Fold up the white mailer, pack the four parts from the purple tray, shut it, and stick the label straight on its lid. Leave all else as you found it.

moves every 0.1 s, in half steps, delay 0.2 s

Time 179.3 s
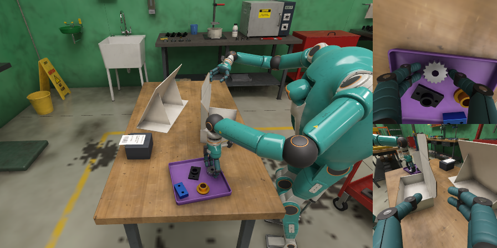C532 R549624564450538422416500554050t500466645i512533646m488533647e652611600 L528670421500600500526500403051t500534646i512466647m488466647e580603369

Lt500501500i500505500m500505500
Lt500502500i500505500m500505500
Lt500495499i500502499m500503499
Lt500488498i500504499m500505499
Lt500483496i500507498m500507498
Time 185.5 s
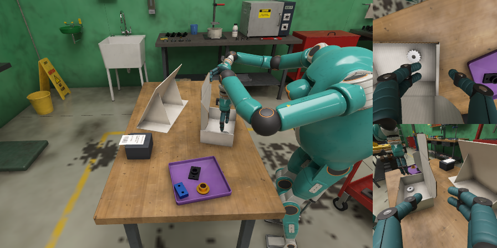C532 R549624564450538422416500554050t500466645i512533646m488533647e652611600 L545645469500600501462501408054t500536646i512465647m488465647e566597398

L479498445500538500500
L479500445500538500500e510482458
L478500448500538500500
L475498451500538500500
L471498452500538500500
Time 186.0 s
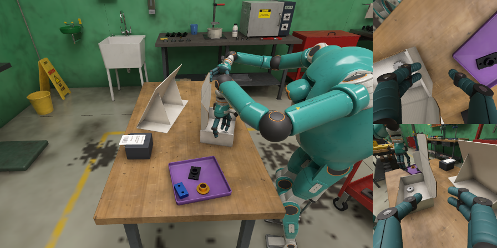C532 R549624564450538422416500554050t500466645i512533646m488533647e652611600 L539645454500600501431501428054t500536646i512465647m488465647e569593386

L467498455500540500500
L465498455500540500500
L462498458500540500500
L459498461500538500500
L459500461498538501500
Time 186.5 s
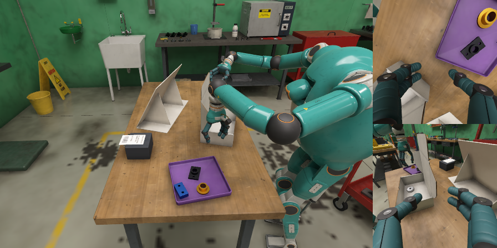C532 R549624564450538422416500554050t500466645i512533646m488533647e652611600 L530644442501600501410501457054t500536646i512465647m488465647e571591380

L459500461499538502500
L457498462501540502500
L457496462500540500500
L457498462500538500500
L457498464501538502500
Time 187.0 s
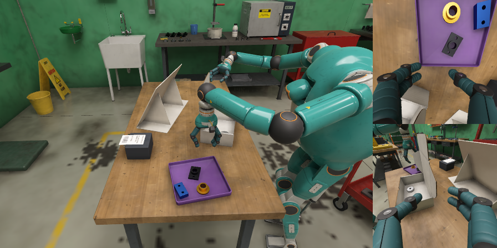C532 R549624564450538422416500554050t500466645i512533646m488533647e652611600 L519644432501600500400501492054t500536646i512465647m488465647e571589379

L457498464501540502500
L465498468500534500500
L481500482500518500500
hold
hold
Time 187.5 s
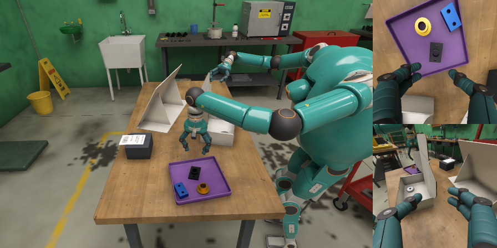C532 R549624564450538422416500554050t500466645i512533646m488533647e652611600 L509643423501600501402501521054t500536646i512465647m488465647e570587381

L496538491498504501500t500502500i500498500m500498500
L491576480498506501500
L491586480500506500500i500498500
L493568487501504502500
L496556493
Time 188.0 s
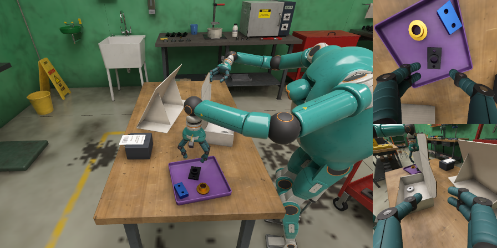C532 R549624564450538422416500554050t500466645i512533646m488533647e652612600 L508656420501600500403501525057t500538646i512464647m488464647e571593381

L499550498
L500540500
L500532500
L500518500
hold
